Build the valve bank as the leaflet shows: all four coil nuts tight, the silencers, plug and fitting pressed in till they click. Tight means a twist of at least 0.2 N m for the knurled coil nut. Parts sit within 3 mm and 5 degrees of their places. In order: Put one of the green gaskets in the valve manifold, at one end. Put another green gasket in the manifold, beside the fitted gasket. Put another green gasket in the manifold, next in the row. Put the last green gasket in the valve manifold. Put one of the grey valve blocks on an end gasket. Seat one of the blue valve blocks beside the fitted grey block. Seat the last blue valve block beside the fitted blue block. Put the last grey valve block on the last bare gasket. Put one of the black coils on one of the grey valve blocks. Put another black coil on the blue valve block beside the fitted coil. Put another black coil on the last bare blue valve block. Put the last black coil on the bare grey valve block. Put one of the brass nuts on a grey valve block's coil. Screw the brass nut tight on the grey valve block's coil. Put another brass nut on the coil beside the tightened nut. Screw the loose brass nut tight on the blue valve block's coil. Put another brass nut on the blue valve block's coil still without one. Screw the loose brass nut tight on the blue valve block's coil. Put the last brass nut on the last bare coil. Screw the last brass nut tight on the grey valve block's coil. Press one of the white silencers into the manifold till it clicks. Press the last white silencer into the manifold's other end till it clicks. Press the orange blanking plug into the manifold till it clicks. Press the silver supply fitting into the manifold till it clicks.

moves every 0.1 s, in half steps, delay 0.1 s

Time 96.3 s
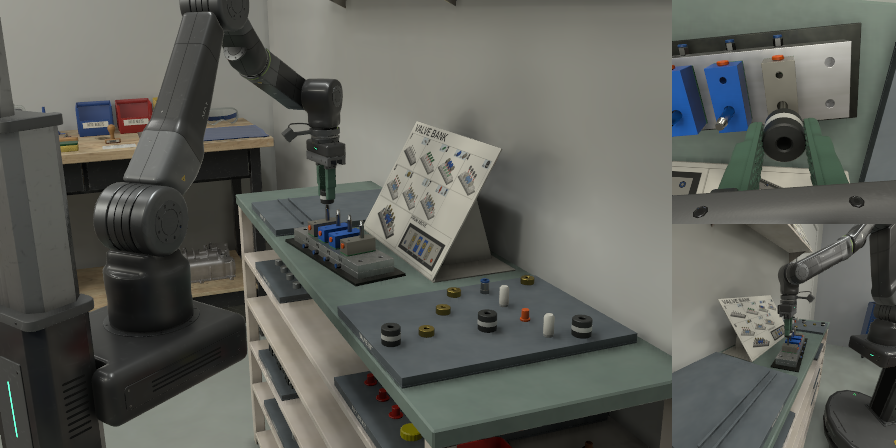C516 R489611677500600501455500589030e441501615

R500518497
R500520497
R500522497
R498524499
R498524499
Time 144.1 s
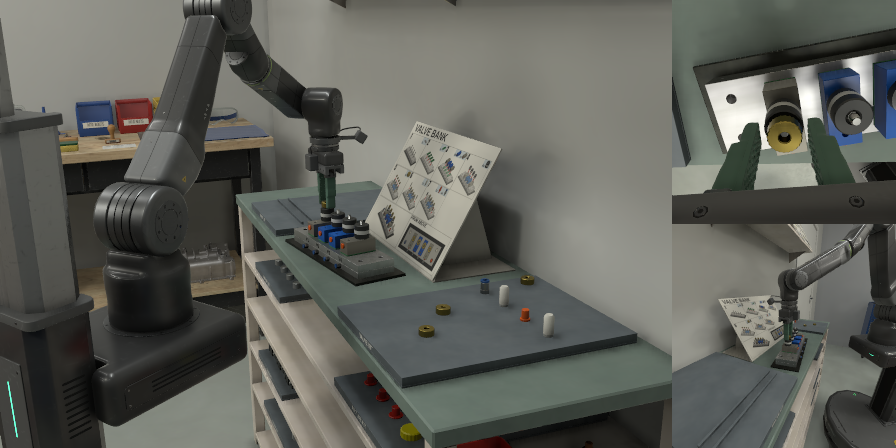C516 R489616676500600500542500409036e442503618

hold
hold
R498498499502502501464
hold
hold
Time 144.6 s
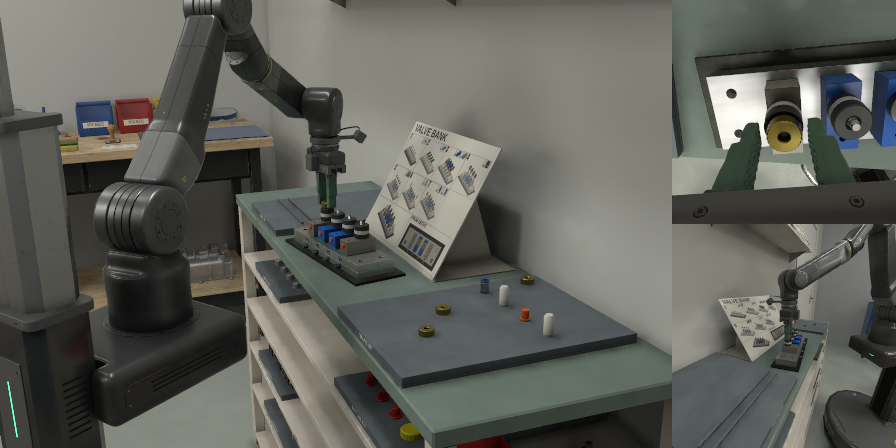C516 R489616676500600500546500411036e442503617

hold
hold
hold
R498500499501506498500
R498500499501546498500
R498500499500588500500
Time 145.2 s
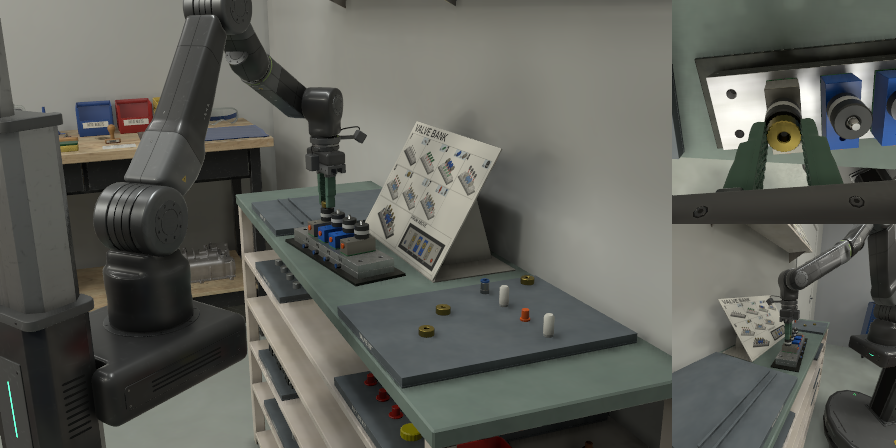C516 R489615676500600500544500410025e442502617

R498500499500606500500
R498500499500608500500
R498500499500608500500
R500500500500608500500
R498500499500608500500
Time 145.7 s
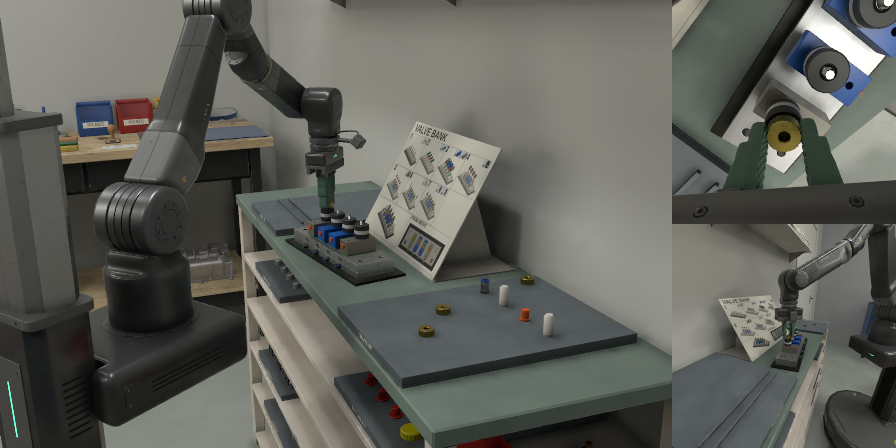C516 R489616676500600500452500412025e442503617

R498500499500608500500
R498500499500608500500
R498500499500610500500
R498500499500610500500
R498500499501608498500
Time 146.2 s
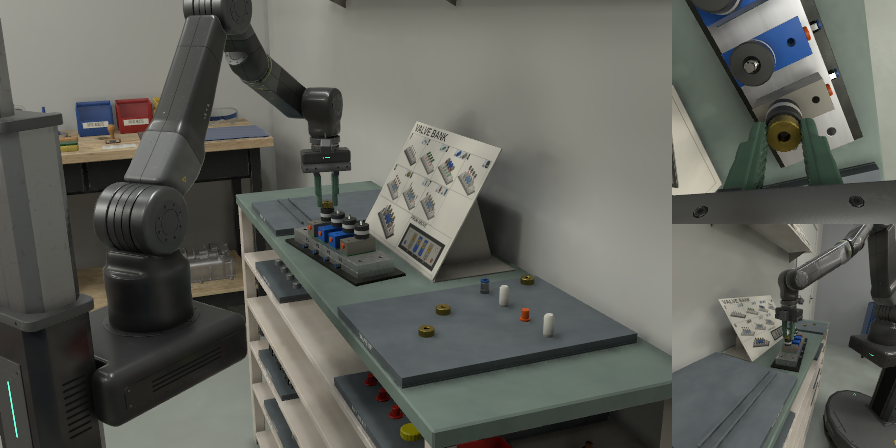C516 R489616676500600500400500498025e442503618

R498500499501608498500
R498500499500608500500
R498500499500608500500
R498500499500610500500
R498500499500610500500
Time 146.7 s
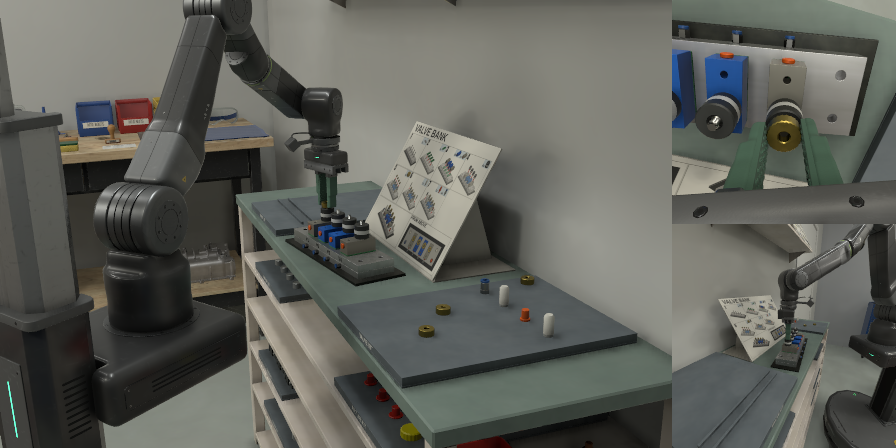C516 R489616676500600500448500585025e442503618

R498500499500608500500
R498500499500608500500
R498500499501608498500
R498500499501608498500
R498500499500608500500
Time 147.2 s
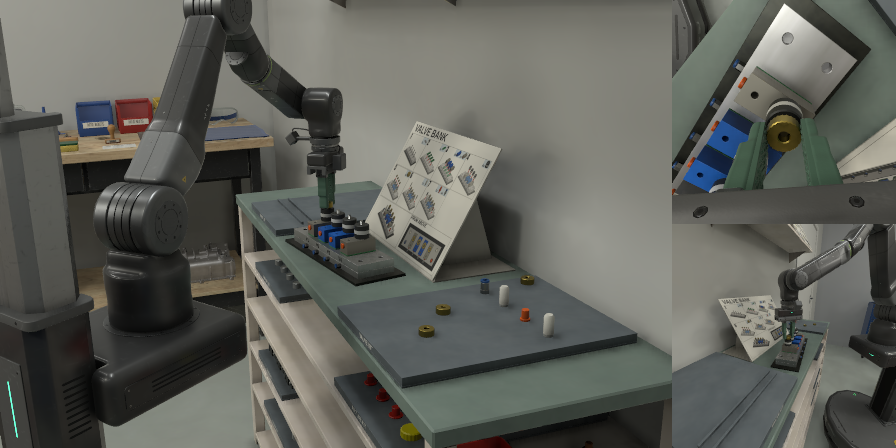C516 R489616676500600500548500588025e442503618

R498500499502610501500
R498500499501610498500
R498500499500608500500
R498500499500600500500
R498500499500562500500
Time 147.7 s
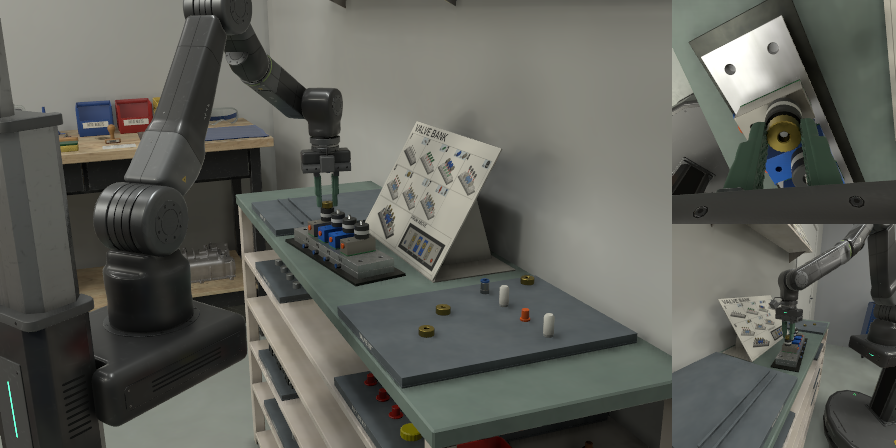C516 R489616676500600500600500502025e442503618

hold
R498500499500504500500
hold
hold
R498500499501500498511
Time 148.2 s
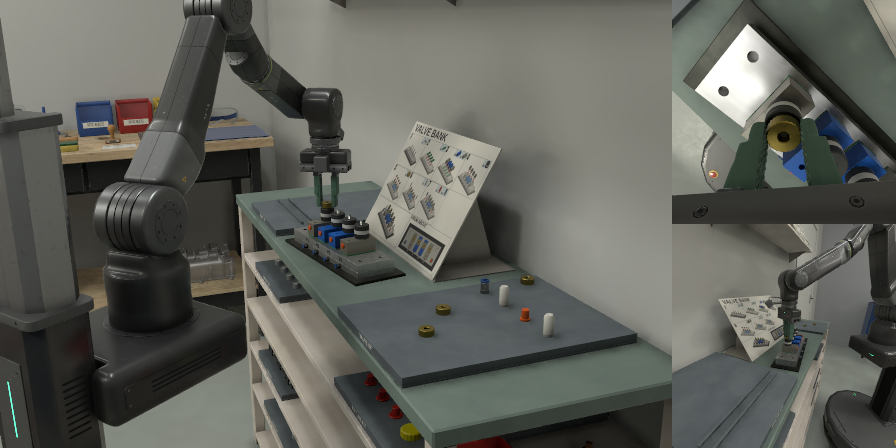C516 R489616676500600500597500474025e442503618

hold
hold
hold
hold
hold
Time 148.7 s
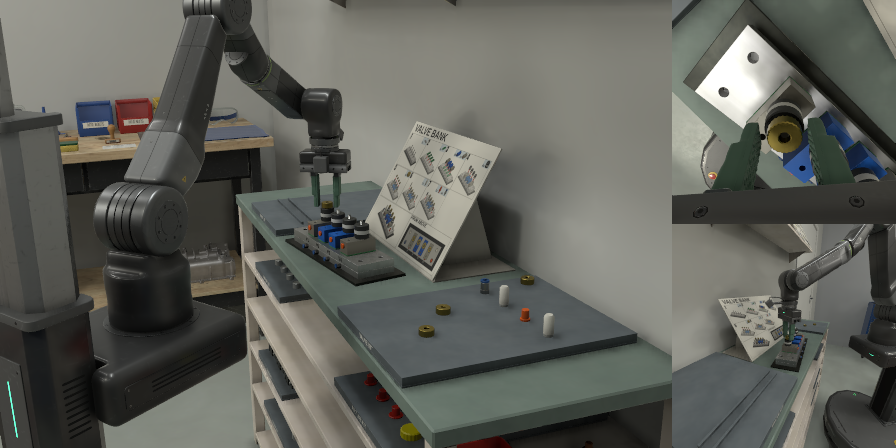C516 R489616676500600500597500474036e442503618

R500498497500492500500
R501498498500452500500
R501498498500412500500
R500498497500396500500
R500498497500392500500
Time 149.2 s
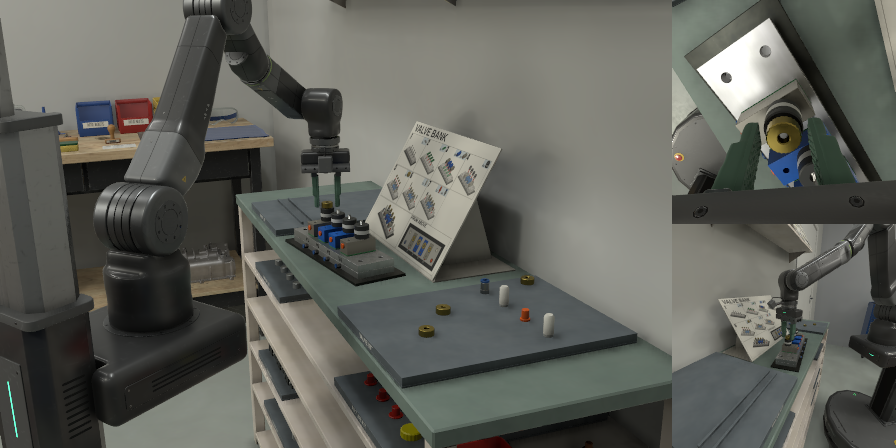C516 R489616676500600500600500509036e442503618

R498498499500392500500
R498498499500392500500
R498498499500390500500
R500498497500392500500
R500500497500392500500
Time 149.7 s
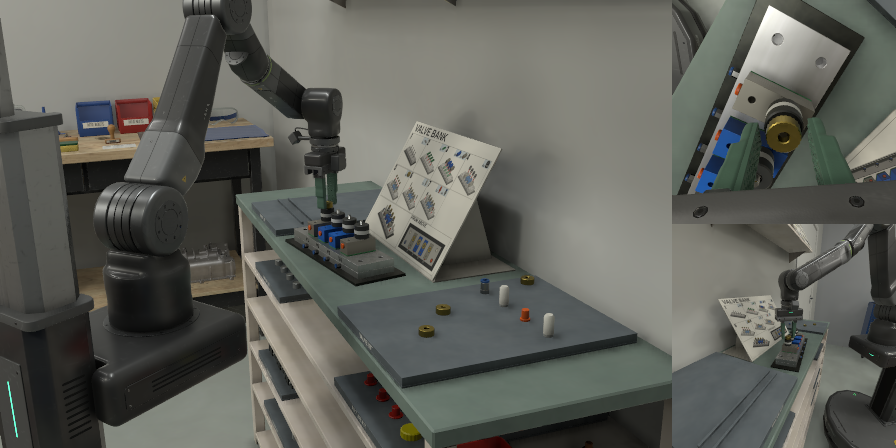C516 R489616676500600500542499591036e442503617

R500500497500392500500
R498498499500392500500
R498498499498392499500
R498498499498392499500
R498500499500390500500
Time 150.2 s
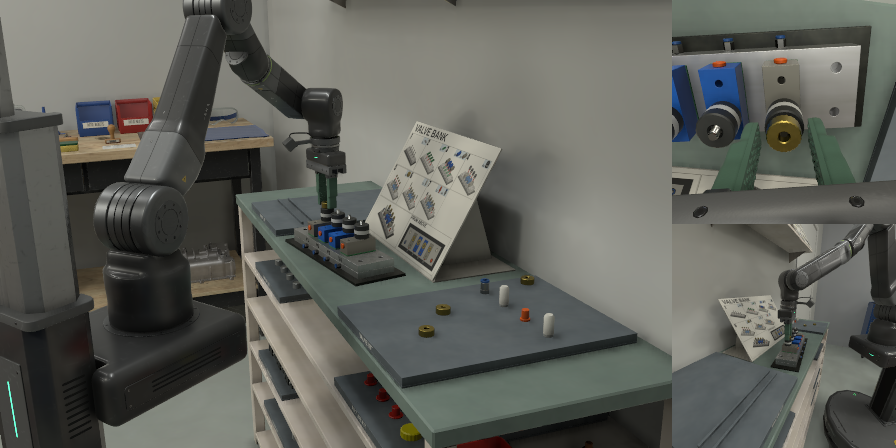C516 R489616676500600500442500582036e442503617

R501498498500390500500
R500498497500392500500
R500498497500392500500
R500498497500392500500
R498498499500392500500
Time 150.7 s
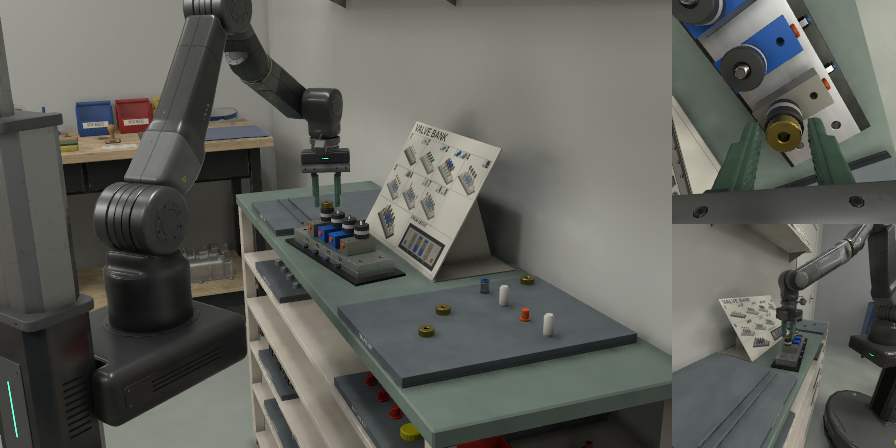C516 R489616676500600500400500491036e442503617

R498500499500392500500
R498500499500392500500
R500498497500392500500
R500498497500392500500
R500498500500392500500
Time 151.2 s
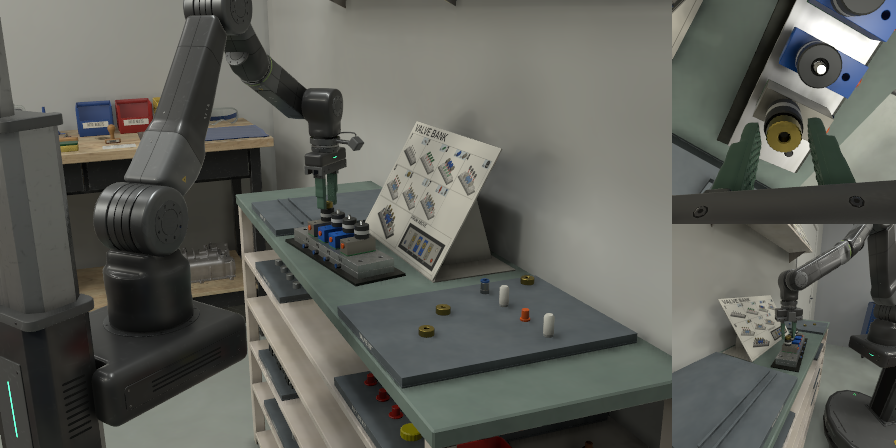C516 R489616676500600500458500409036e442503618

R500498500501392498500
R498498499501398498500
R500498497500438500500
R500500497500480500500
hold
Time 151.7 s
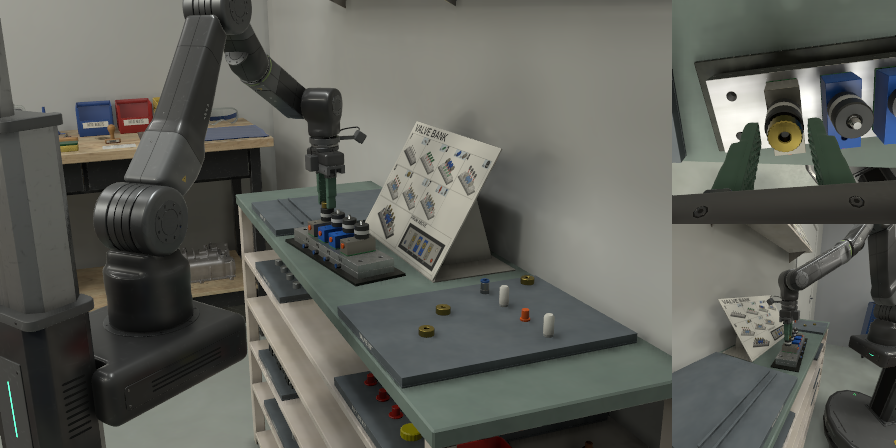C516 R489616676500600500544500410036e442503618

hold
R498498499500500500464
hold
hold
R500498497
hold
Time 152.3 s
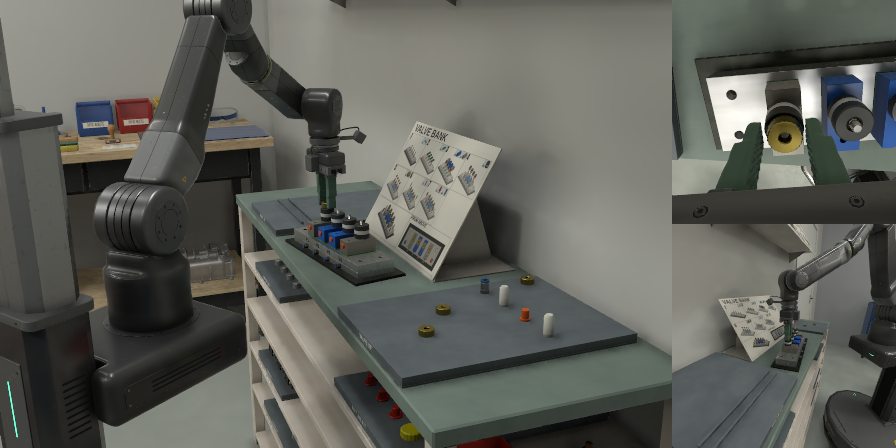C516 R489616676500600500546500411026e442503618

hold
R498498499500508500500
R498498499500546500500
R498498499500588500500
R498498499500606500500
R498498499500608500500
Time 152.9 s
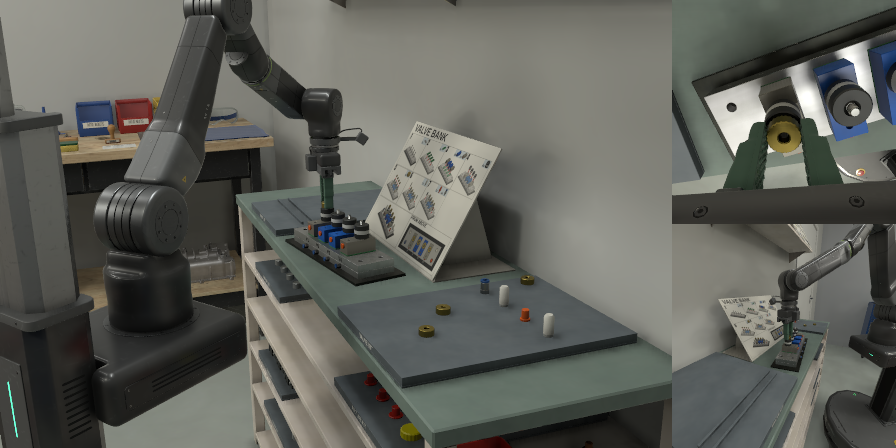C516 R489616676500600500512500401025e442503618

R498498499500608500500
R498498499500608500500
R498498499500608500500
R498498499501608498500
R498498499501608498500
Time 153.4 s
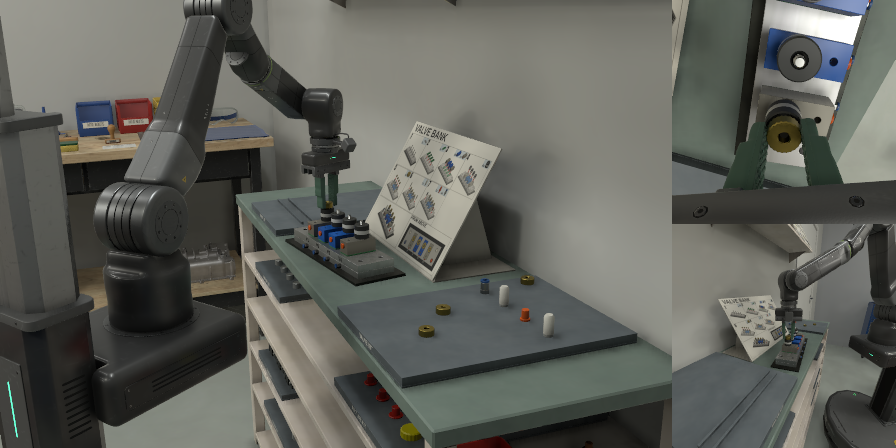C516 R489616676500600500420500440025e442503618

R498498499500610500500
R498498499500610500500
R498498499500608500500
R498498499500608500500
R498498499500608500500
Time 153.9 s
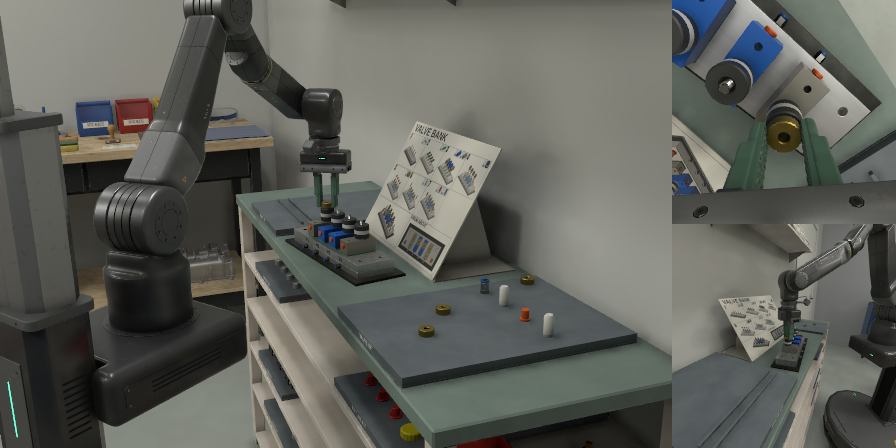C516 R489616676500600500408500539025e442503618

R498498499500608500500
R498498499500608500500
R498498499500608500500
R498498499500610500500
R498498499500610500500
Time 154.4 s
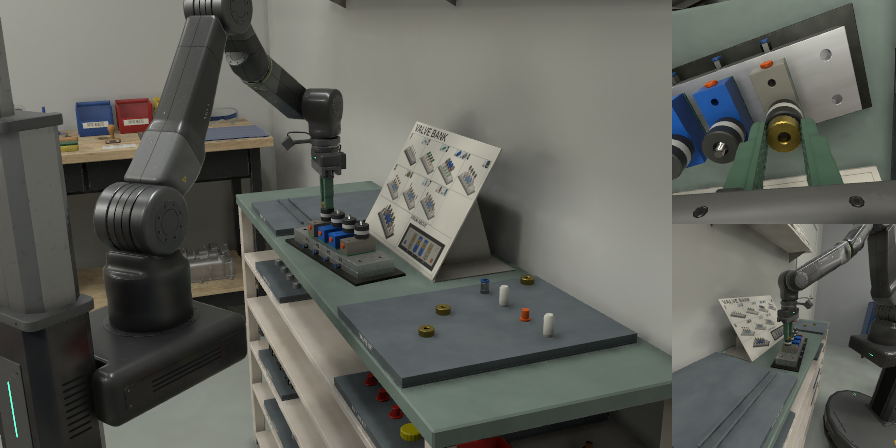C516 R489616676500600500487500599025e442503618

R498498499500608500500
R498498499500608500500
R498498499500608500500
R498498499500608500500
R498498499500608500500
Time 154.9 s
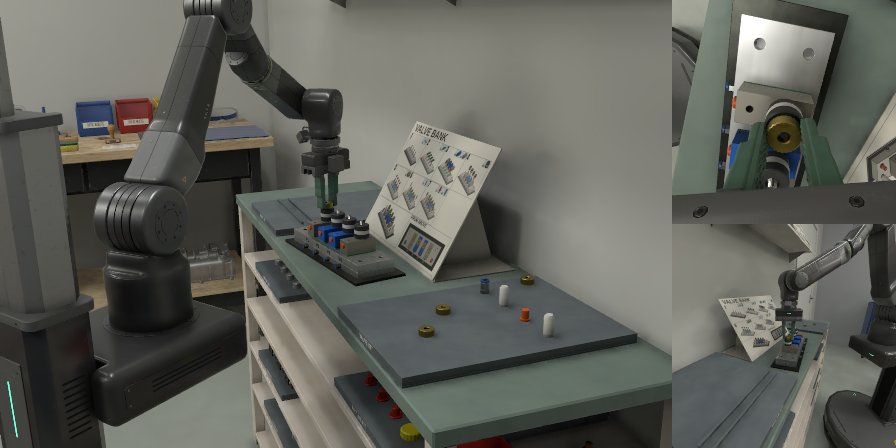C516 R489616676500600500580500560025e442503618

R498498499500610500500
R498498499500602500500
R498498499500562500500
R498498499500520500500
hold
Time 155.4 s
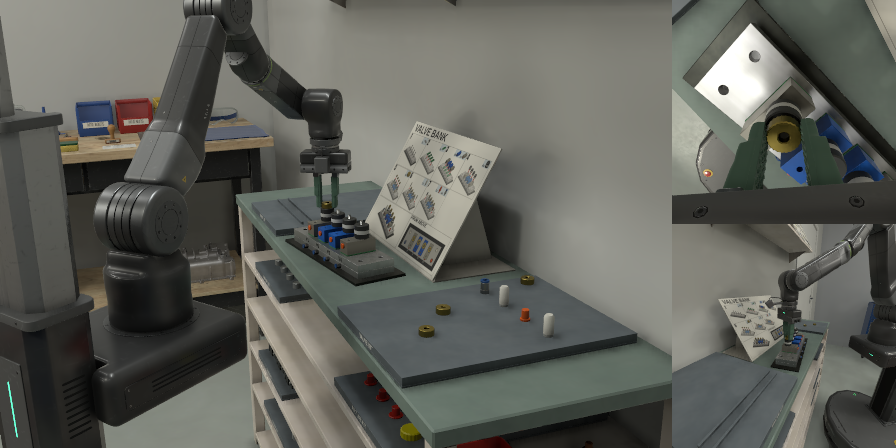C516 R489616676500600500597500476025e442503618

hold
R498498499500500500511
hold
hold
hold
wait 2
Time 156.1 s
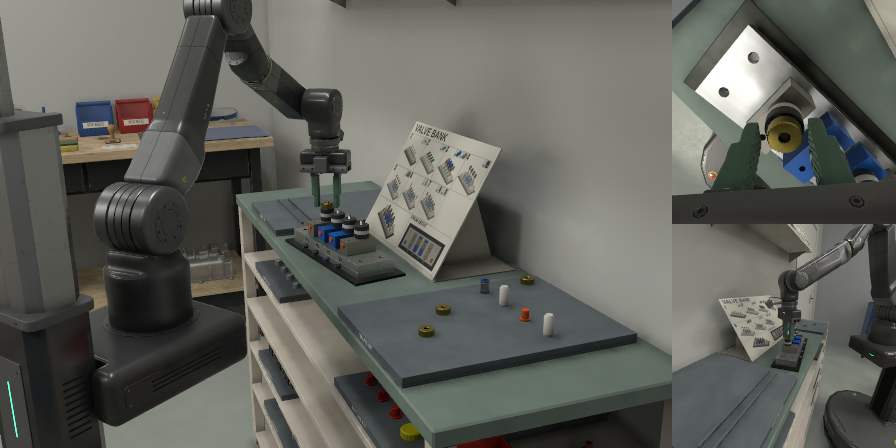C516 R489616676500600500597500475036e442503618

R500498497500476500500
R500498497500430500500
R501498498500400500500
R501500498500392500500
R500500497500392500500
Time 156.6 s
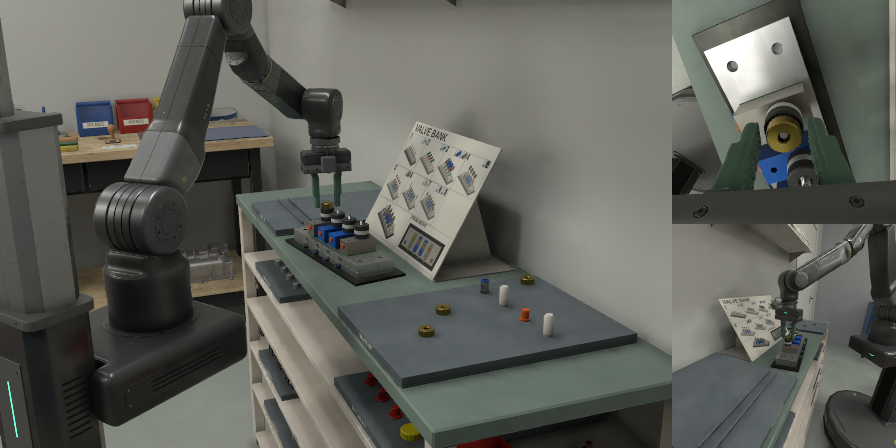C516 R489616676500600500595500530036e442503618

R498498499500392500500
R498498499500392500500
R500498497500392500500
R500498497500392500500
R498498499500392500500
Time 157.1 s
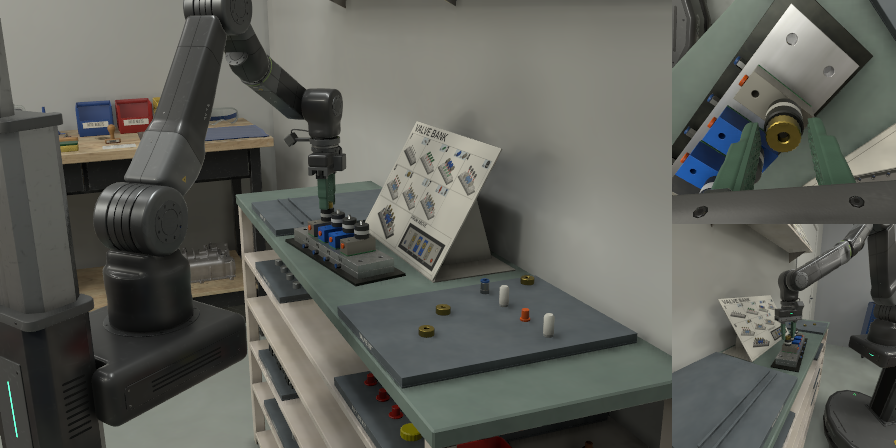C516 R489616676500600500522500598036e442503618

R498498499500392500500
R500500497500392500500
R500500497500392500500
R498498499500392500500
R498498499500390500500
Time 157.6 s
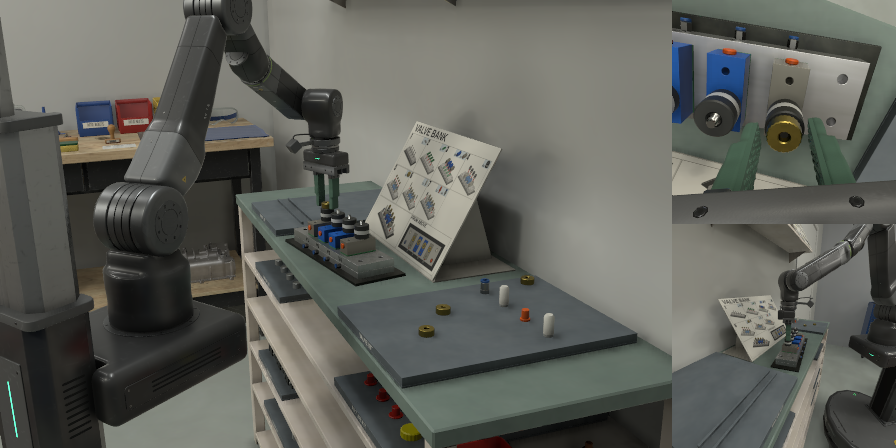C516 R489616676500600500427500568036e442503618

R500498497500390500500
R500498497500392500500
R498498499500392500500
R498498499500392500500
R500500497500392500500
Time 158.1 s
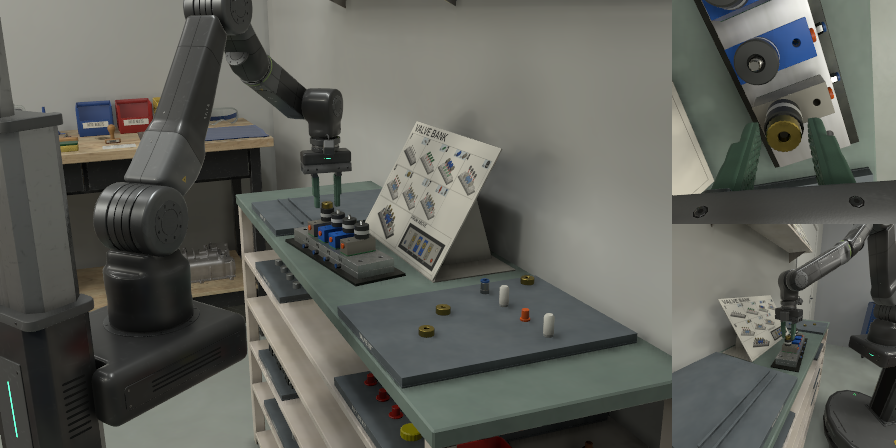C516 R489616676500600500405500470036e442503618

R500500497500392500500
R498498499500392500500
R500498500501392498500
R501498498501392498500
R500498497500392500500
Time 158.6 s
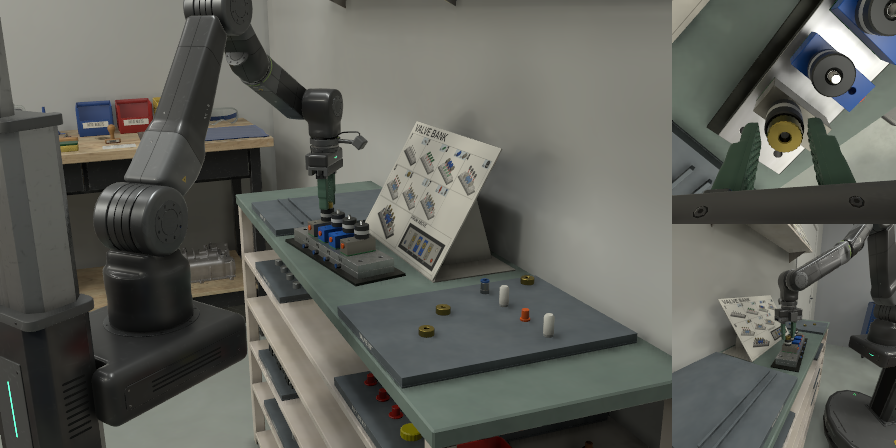C516 R489616676500600500478500403036e442503618

R498498499500392500500
R498498499500416500500
R500498497500460500500
hold
hold
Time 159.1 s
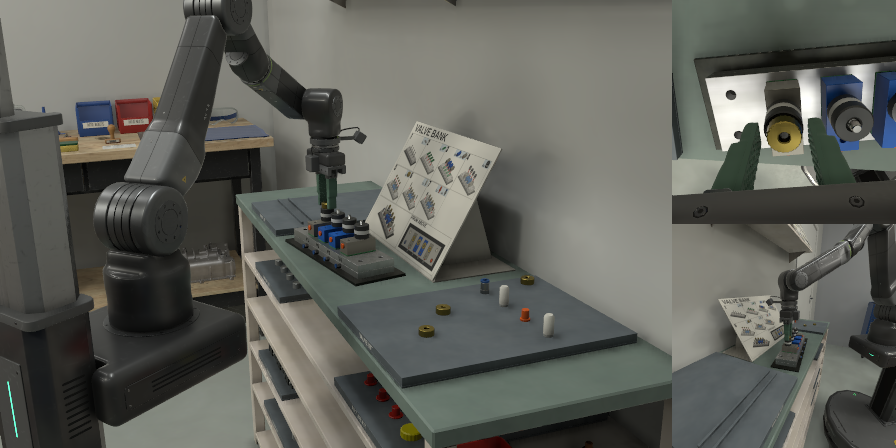C516 R489616676500600500546500411036e442503618

hold
R498498499500500500464
hold
hold
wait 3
R498500499500524500500
